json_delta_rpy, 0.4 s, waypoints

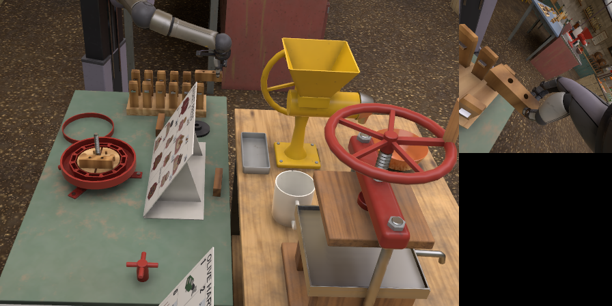R 486 -228 174, -1 -1 -100, -17 98 -1, 21, tips 13 24 104, 20 57 105, 6 57 105, -8 36 47. Base. Camera 923 -2087 1225, -15 78 -60, 97 24 6

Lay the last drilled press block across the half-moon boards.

{"arm": {"position": {"x": -9.1, "y": -75.3, "z": 33.6}, "rotation": {"roll": 0.2, "pitch": 0.8, "yaw": -53.9}, "grip": 0.07, "thumb": {"thumb_x": 1.7, "thumb_y": 18.3, "thumb_z": -6.4}, "index": {"index_x": -1.2, "index_y": -9.7, "index_z": -2.7}, "middle": {"middle_x": -0.5, "middle_y": -9.7, "middle_z": -3.5}, "ring": {"ring_x": 0.0, "ring_y": 0.0, "ring_z": -0.1}}, "base": {"forward": -0.1, "left": 0.0, "turn_left": 0.0}}
